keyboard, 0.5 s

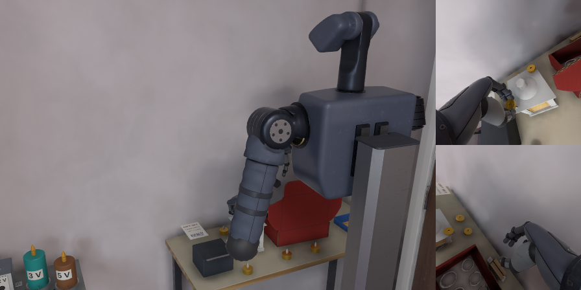R 259 681 1631, 0 100 0, -72 0 70, 29, tips 15 25 125, 24 69 126, 6 69 125, -10 40 66, -21 39 60. L 95 789 1414, 0 100 0, 51 0 -86, 17, tips 15 -31 124, 24 -63 126, 7 -63 124, -10 -43 56, -22 -42 51. Camera 1721, 0 33 95, 100 0 0

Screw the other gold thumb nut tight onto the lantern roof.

R> x1 L> d2 f8 x15 index 0 2 -1
